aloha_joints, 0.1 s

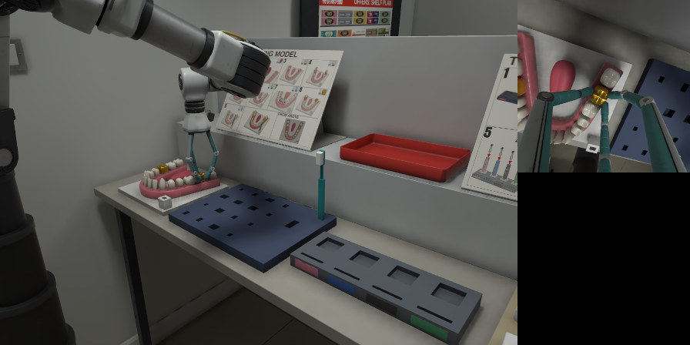R joints 55 38 -70 81 -116 83 -14, 536 -166 40, -1 0 -100, -59 -81 0, 24, tips 0 -28 200, 10 9 202, -11 9 202. Torso joints 500. Base. Camera -445 -721 466, 88 32 -36, 33 -94 -3
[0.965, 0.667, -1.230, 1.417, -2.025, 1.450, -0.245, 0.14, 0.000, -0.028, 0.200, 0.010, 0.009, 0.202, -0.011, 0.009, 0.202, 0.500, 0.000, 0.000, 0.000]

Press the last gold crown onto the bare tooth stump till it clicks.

[0.958, 0.664, -1.234, 1.408, -2.029, 1.441, -0.249, 0.05, 0.000, -0.018, 0.197, 0.004, 0.001, 0.199, -0.005, 0.001, 0.199, 0.500, 0.000, 0.000, 0.000]
